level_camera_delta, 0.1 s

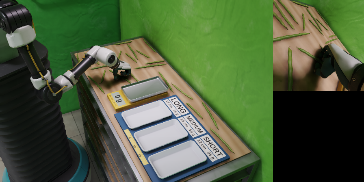R -81 961 1240, 0 100 0, 68 0 74, 12, tips 17 27 106, 17 66 108, 6 43 74, -10 40 66, -21 39 60. Base. Camera 966, 0 65 76, 100 0 0

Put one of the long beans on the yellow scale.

R500500500500500500493t500505500i500495500m500500500r500500500l499500500 B500500500
